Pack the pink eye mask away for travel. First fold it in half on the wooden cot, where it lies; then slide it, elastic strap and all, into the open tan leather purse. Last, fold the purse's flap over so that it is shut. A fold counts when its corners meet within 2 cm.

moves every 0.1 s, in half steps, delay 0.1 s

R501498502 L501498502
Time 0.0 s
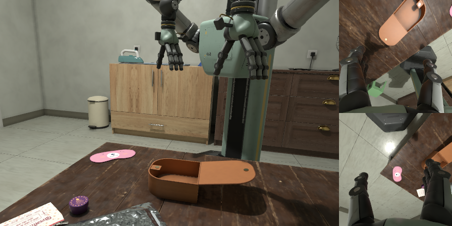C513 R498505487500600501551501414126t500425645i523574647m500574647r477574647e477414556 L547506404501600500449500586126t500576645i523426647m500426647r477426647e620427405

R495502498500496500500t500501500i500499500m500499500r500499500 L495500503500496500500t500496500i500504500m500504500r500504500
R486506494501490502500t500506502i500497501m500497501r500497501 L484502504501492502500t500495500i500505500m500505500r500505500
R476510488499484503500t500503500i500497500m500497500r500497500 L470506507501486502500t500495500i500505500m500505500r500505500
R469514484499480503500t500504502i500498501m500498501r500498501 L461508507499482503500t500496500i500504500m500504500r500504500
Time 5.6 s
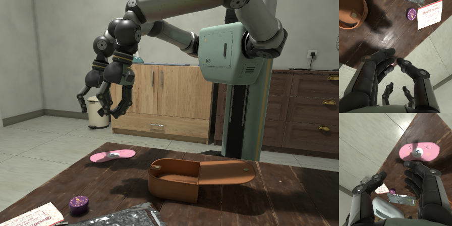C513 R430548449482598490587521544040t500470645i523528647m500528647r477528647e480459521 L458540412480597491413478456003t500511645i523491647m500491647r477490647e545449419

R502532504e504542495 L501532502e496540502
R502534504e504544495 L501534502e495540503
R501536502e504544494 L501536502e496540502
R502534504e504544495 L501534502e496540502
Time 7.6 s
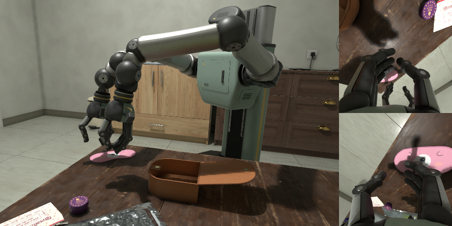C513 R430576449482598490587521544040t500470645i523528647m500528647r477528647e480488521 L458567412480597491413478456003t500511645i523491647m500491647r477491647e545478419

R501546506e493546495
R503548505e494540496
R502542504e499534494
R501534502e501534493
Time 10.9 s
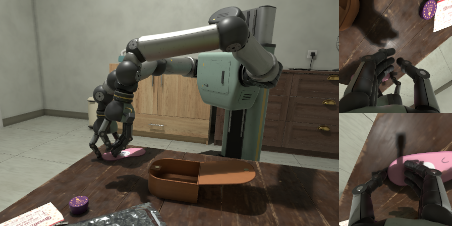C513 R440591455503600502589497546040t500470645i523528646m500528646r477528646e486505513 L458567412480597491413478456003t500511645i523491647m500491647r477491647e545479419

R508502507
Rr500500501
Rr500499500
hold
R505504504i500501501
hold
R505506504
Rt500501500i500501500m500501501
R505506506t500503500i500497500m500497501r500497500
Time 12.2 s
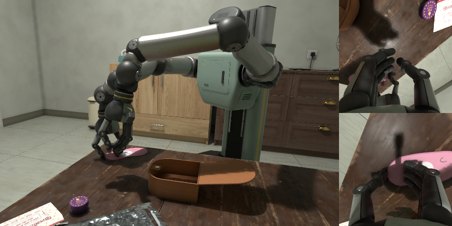C513 R442591455504600502589495546034t500474644i523525646m500525646r477525646e485504514 L458567412480597491413478456003t500511645i523491647m500491647r477491647e545479419

R509504509t500510497i500494499m500495499r500494499
R506504508t500508498i500494499m500495500r500494499
R507504505t500506499m500496500
R505504506500500500500i500495500m500496500r500496500
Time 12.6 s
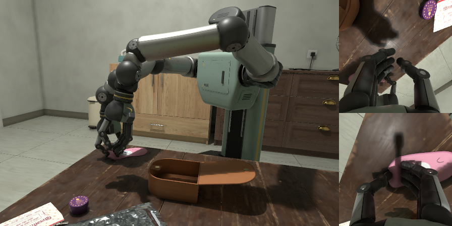C513 R444591456504600503589495545015t500486641i523518645m500518645r477518645e483502516 L458567412480597491413478456003t500511645i523491647m500491647r477491647e545479419

R506504508t500504500r500496500
R505506506t500504499i500496500m500497500r500496500
R505506506t500504499i500496500m500497500r500496500
Rt500504499i500496500m500497500
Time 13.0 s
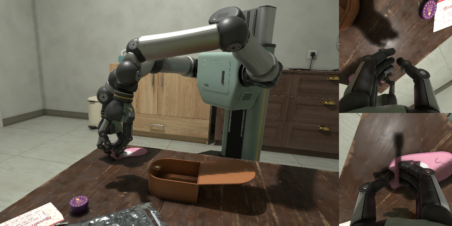C513 R445591457505600503589495546007t500490641i523514645m500514644r477514645e482501517 L458567412480597491413478456003t500511645i523491647m500491647r477491647e545479419

Ri500497500r500497500
Rt500503500i500497500m500498501r500497500
Rt500503500i500497500
Rt500504499i500497500m500497500r500497500
Ri500496500m500496500
Rt500505499r500497500
R505492504499500503500r500497499
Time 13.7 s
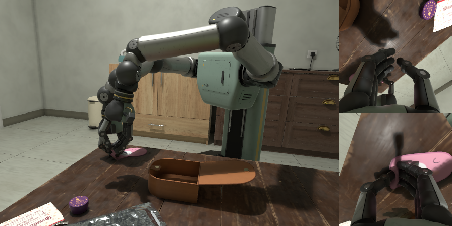C513 R445591457505600503589494545004t500491642i523510645m500513645r477510645e482501517 L458567412480597491413478456003t500511645i523491647m500491647r477491647e545479419

R509478509496500506500i500497499m500496499r500497499
R518466513495500512500t500506498i500497499m500494499r500497499
R530454518491500518500i500497499r500497499
R540452522486500525500
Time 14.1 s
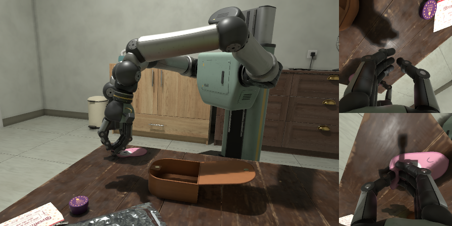C513 R448586459498600500589502546004t500492642i523508644m500513646r477509645e476495524 L458567412480597491413478456003t500511645i523491647m500491647r477491647e545479419

R549462525484500531500m500493498r500497500
R558478529484500531500t500507497i500498500
R562490533483500533500
R559500533482500534500i500498500
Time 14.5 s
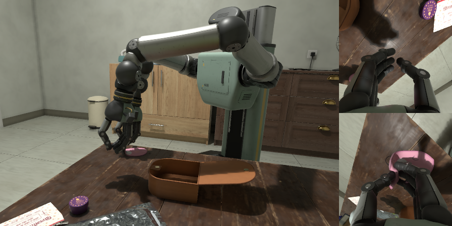C513 R460579465472595486585532543003t500492643i523506644m500513646r477507645e466485541 L458567412480597491413478456003t500511645i523491647m500491647r477491647e545479419

R554512531483500533500m500493498r500498499e508486494
R543514527486500530500e519478477
R532510519489498522500t500508497m500492498r500498499e524478472
R520506512493500513500e515488481
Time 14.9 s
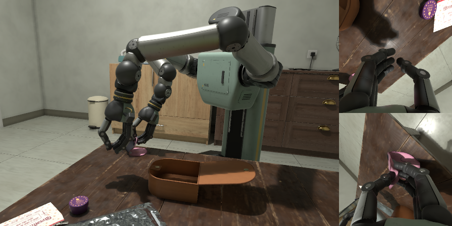C513 R469581470452584475575554539003t500492643i523505644m500513647r477506644e470481538 L458567412480597491413478456003t500511645i523491647m500491647r477491647e545479419

R508504507i500499500e506500490
Ri500498499r500498499
hold
Rt500508496m500491497
Rr500498500
R503506501499500503500
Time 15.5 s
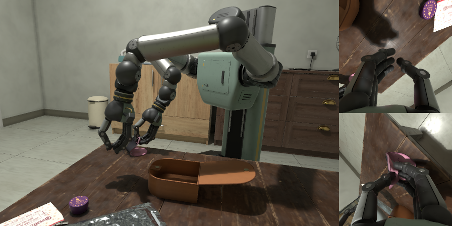C513 R470582471450583475574556538003t500492643i523505644m500513647r477506644e471480537 L458567412480597491413478456003t500511645i523491647m500491647r477491647e545479419

R505520502498498505500
R506528504498498505500 L502500508
R506524504r500498499 L501504524502500495500
R505514502498500501500i500499500m500492497 L500512545503500489500
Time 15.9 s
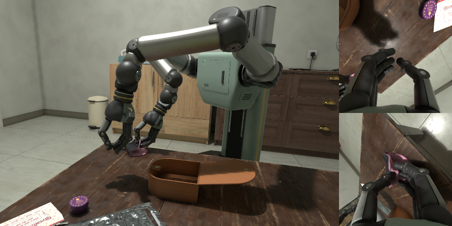C513 R471587471448581474572558538003t500492643i523505644m500513647r477505645e471484534 L458568413480598491413478455003t500511645i523491647m500491647r477491647e544479420

R504504503498500501500t500503498i500502501m500494498r500502500 L499518568506500486500
R505500504t500496501i500507502m500499499r500507502 L499524586509500482500
R507498505t500492502i500509502m500501500r500509502 L499528599510500479500
R510496506 L500528601511500477500
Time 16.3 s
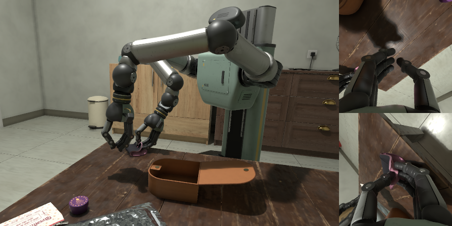C513 R472588472448581473572559537005t500490644i523509645m500513647r477509646e472484533 L458572429492600496411491454003t500511645i523491647m500491647r477491647e534482430

R515496508t500490502i500507501m500504500r500507501 L501528598510500479500
R522496511t500495501i500503501m500502500r500503501 L501524589508500485500
R524496512t500495500i500505500m500505500r500505500e517486485 L502520578504500491500
R522498511t500499500i500502500m500502500r500501500e517484485 L502514566
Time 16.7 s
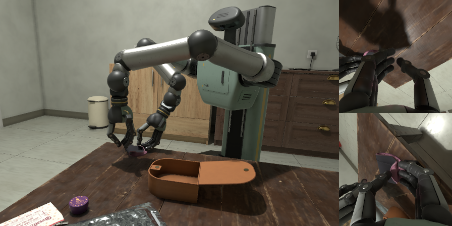C513 R475587473448581473572559537016t500482645i523516647m500516647r477516647e474482532 L458578450506600503411506454003t500511645i523491647m500491647r477491647e525487442

R517504507m500501500 L503514563
R510508506t500502500i500499500m500499500 L502520557
R506508504t500506498i500497499m500497499r500497499 L501526542
R504506503t500503500i500497500m500497500r500497500 L501528524
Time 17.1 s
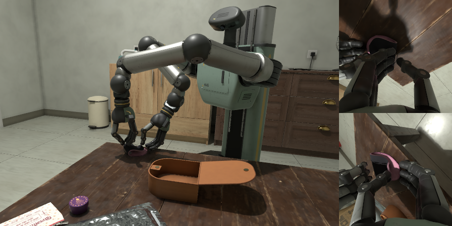C513 R478588475448581473572559537018t500482645i523517647m500517647r477517647e475482530 L458583463506600503411507455003t500511645i523491647m500491647r477491647e523489445

Rt500504498m500498499r500497499 L503530510
Rt500500501i500500501m500499500r500499500 L501524502
Rt500499500i500499500
hold
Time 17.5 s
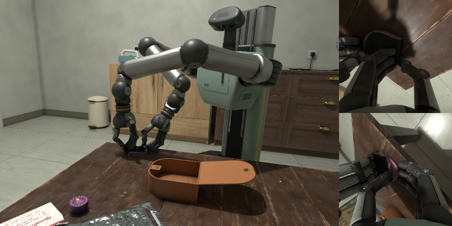C513 R478589475448581473572559537012t500485645i523515647m500515646r477514646e475483530 L458589465506600503411507454003t500511645i523491647m500491646r477491647e522493446

Rt500499500 L502498499
hold
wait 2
L501504502
L501510502
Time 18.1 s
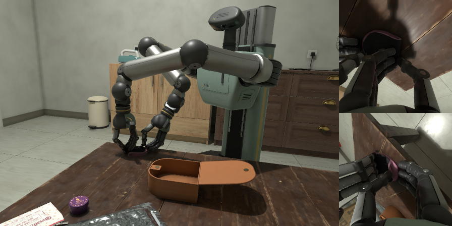C513 R478589475448581473572559537013t500484645i523514647m500515646r477514646e475483530 L458589464506600503411507455003t500511645i523491647m500491646r477491647e522493446

L502512499
L502512499
L503512501i500499500
L503514501
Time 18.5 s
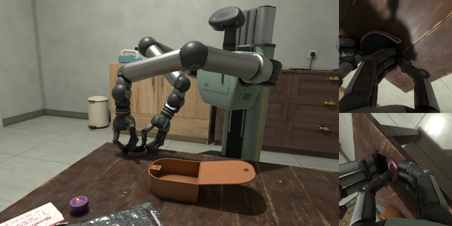C513 R478589475448581473572559537013t500484645i523514647m500515646r477514646e475483530 L458591464506600503411507454003t500511645i523491647m500491646r477491647e522494446

L500516500
L500518500m500499501r500499500
L503520501
hold
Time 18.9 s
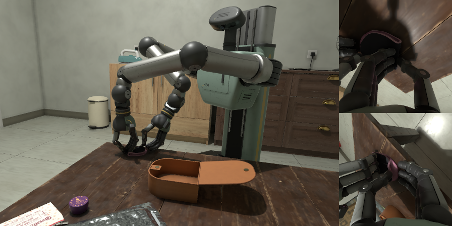C513 R479589475448581473572559537013t500484645i523514647m500515646r477514646e475483530 L458591464506600503411507454003t500511645i523491646m500491646r477490646e522494446

hold
L502520499
Li500499502
hold
L503522501
Li500498502m500499502
Lr500499501
Lm500498502
Lt500500501r500499502
hold
R502498499i500501500 L502520499i500497503m500497502r500498502
R505486502e515478494 L502508499
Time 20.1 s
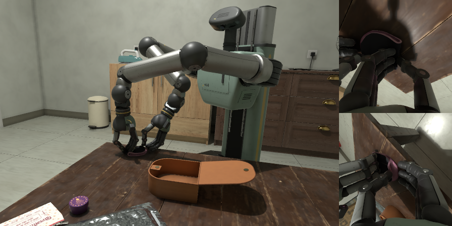C513 R479589475448581473572559537013t500484645i523514647m500515646r477514646e475483530 L458591464506600503411507454003t500511645i523491646m500491647r477491647e522494446

R510470506t500498500i500502500m500502500r500502500e523452497 L503494501t500501500i500496503r500498501
R515452520t500497500i500502500e519444511 L506484504t500503500i500494502m500494501r500496501
R516444535t500498500e515440524 L509478504t500500499i500497500m500498500r500499500
R510450546500498500500t500496500i500504500m500504500r500504500e507444535 L509480504t500503499i500496499m500497499r500498499
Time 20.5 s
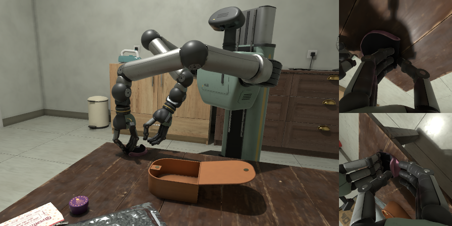C513 R481580479448581473572559537017t500482645i523516647m500516646r477516646e479471532 L458588465506600503411507455008t500513645i523487649m500487648r477488648e523492445

R501460551502496499500t500498500i500502500m500502500r500502500e491460545 L511484503t500500499i500502499m500502499r500501499
R493474548504494498500t500496500i500505500m500504500r500505500 L510488506t500503500i500499499m500499499r500498499
R489484544503490496500t500498500i500502500m500501500r500502500 L510492506t500501500i500501499m500500499r500499500
R487488540503486496500t500495500i500504500m500504500r500504500 L512494505t500505500i500496499m500496500r500495500e504490495
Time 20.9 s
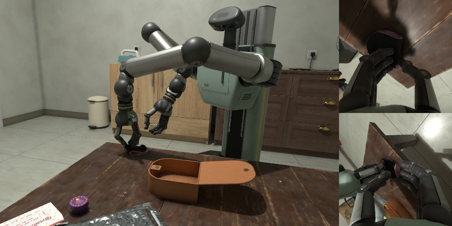C513 R481574488450582472571558541023t500479645i523520647m500520646r477520646e477465539 L460586466506600503411507455009t500514645i523487647m500487647r477488647e524491444

R483490538504484495500t500498500i500501500m500502500r500501500 L512494505t500502500i500499500m500499500r500499500
R482492539505484493500t500496500i500504500m500505500r500504500 L512496505499500503500t500504500i500496500m500496500r500496500
R482494539505484493500t500499500i500501500m500502500r500502500 L512500505t500502500i500499500m500499500r500499500
R483494533504486495500t500496500i500504500m500504500r500505500 L512500505499500503500t500505500i500496500m500495500r500495500
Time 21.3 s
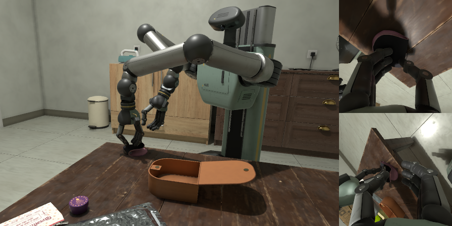C513 R477572498458585468567552552031t500475645i523523647m500524646r477523647e468464562 L463585467505600502411505454016t500518645i523484647m500484646r477484647e525488441

R487494527503488496500t500494500i500506500m500505500r500506500 L512500505t500501500i500499500m500499500r500499500
R493496517m500505500 L513500504499500503500t500504500i500496500m500496500r500496500
L514500506t500506500i500493500m500494500r500494500
Lt500510500i500490500m500490500r500490500
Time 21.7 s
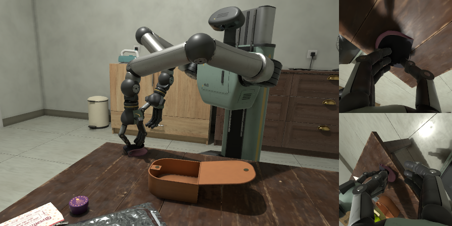C513 R475572502462586467565550556040t500471645i523528647m500528647r477528647e466465571 L465585468503600502411504454022t500521645i523481647m500481646r477481647e526488439

Lt500509500i500491500m500491500r500491500
hold
hold
hold
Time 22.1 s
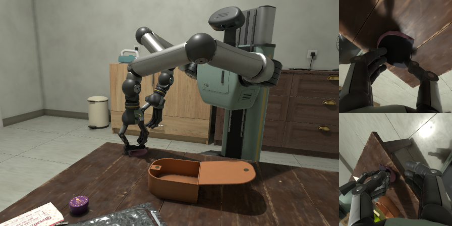C513 R475572502462586467565550556042t500469645i523529647m500529647r477529647e465465571 L465585468503600502411503454040t500530645i523471647m500472647r477471647e527488438

hold
R502498499
L502500499
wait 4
L503504501
L505518502
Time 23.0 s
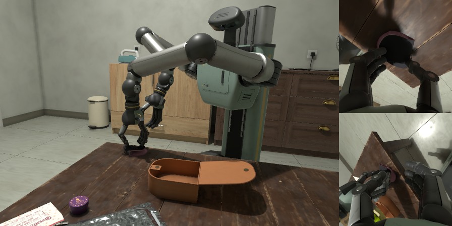C513 R475572502462586467565550556042t500469645i523529647m500529647r477529647e466465571 L465586468503600502411504454042t500531645i523471647m500471647r477471647e527488438

L506528504
L506530504
L505524502
L505520502
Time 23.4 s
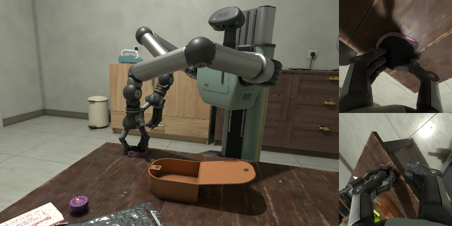C513 R475571502462586467565551556042t500469645i523529647m500529647r477529647e466465571 L466591469502600501411503454042t500530645i523471647m500471646r477471647e526491438

R499500498 L505522502
hold
hold
hold
Li500501501m500501501
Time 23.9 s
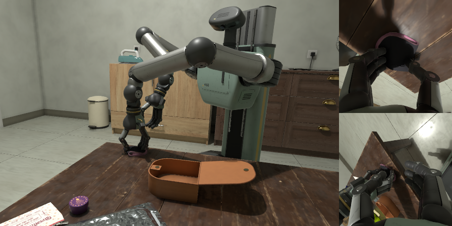C513 R475572502462586467565550556042t500469645i523529647m500529647r477529647e465465571 L466591469502600501411502455042t500530644i523471646m500471647r477471647e526492438

hold
Lt500501502
hold
hold
L505520502
Lm500501500
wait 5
L503494501
L503488501
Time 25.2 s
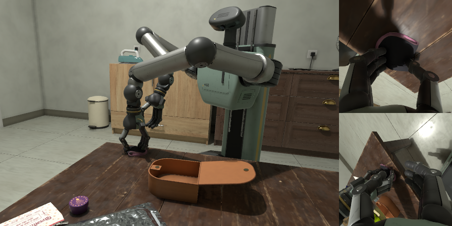C513 R475572502462586467565550556042t500469645i523529647m500529647r477529647e465465571 L466590469502600501411502455042t500531645i523471647m500471647r477471647e526491438

L496478497503498496500
R503498501 L488466490504498494500
L480472483504500494500
L477486482505500493500t500499499m500499500e482496536
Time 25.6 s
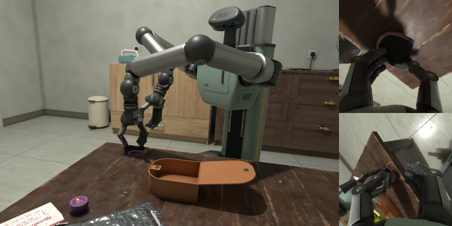C513 R475572502462586467565550556042t500469645i523529647m500529647r477529647e466465571 L464585467506600503412506454042t500531646i523471647m500472647r477471647e526489439

L486494489504500494500
hold
hold
hold
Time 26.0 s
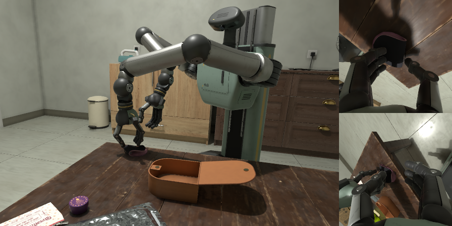C513 R475572502462586467565550556042t500469645i523529647m500529647r477529647e466465571 L462584465509599505412510454042t500530645i523471647m500471647r477471647e524488444

L510498493
L520496487499500503500
L529494483
L533496481498500501500
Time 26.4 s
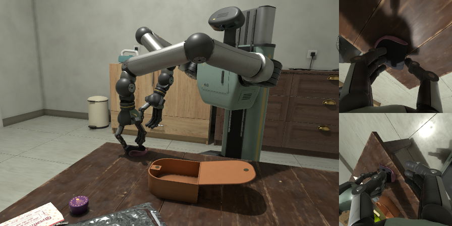C513 R475572502462586467565550556042t500469645i523529647m500529647r477529647e465465571 L464584464508600504412509454042t500530645i523471647m500471647r477471647e526488441

L528506481498500501500
L520516487
L512522494
L505520497
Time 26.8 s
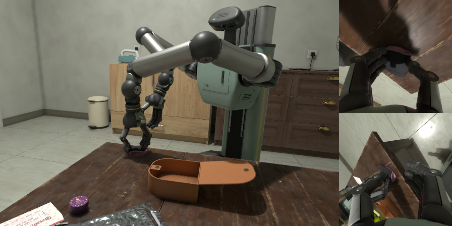C513 R475572502462586467565550556042t500469645i523529647m500529647r477529647e465465571 L470587460508600504412508454042t500530645i523471647m500471647r477471647e530488434

L502512499
hold
L501500502
hold
hold
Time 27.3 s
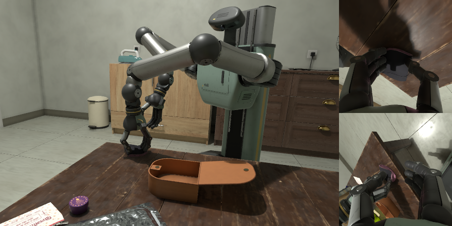C513 R475572502462586467565550556042t500469645i523529647m500529647r477529647e465465571 L470589460508600504412509454042t500530645i523471647m500471647r477471647e529489434

hold
L502502499
L502508499
L502512499
L501512502
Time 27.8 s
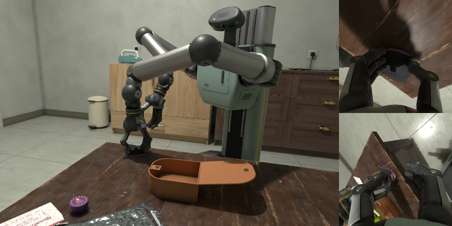C513 R475572502462586467565550556042t500469645i523529647m500529647r477529647e465465571 L470590460508600504412509454041t500530645i523471647m500471647r477471647e529490434

L503512501t500501500
L503514501
L504516500t500503501
hold
